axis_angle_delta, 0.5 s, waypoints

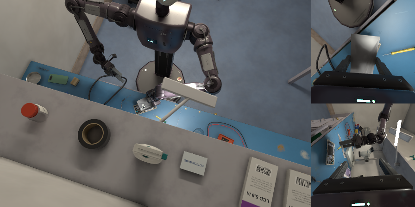R 352 -186 228, 41 91 0, 0 0 100, 96. L 412 29 94, -2 -27 -96, 70 68 -20, 75. Base. Camera 808 186 1459, -27 -8 -96, -29 96 0

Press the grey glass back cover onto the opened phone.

right position: 0.0 -0.1 0.0
left position: 0.2 0.6 -5.0; rotation: 0.85 -0.10 -0.51 17.4; gripper: 7.3
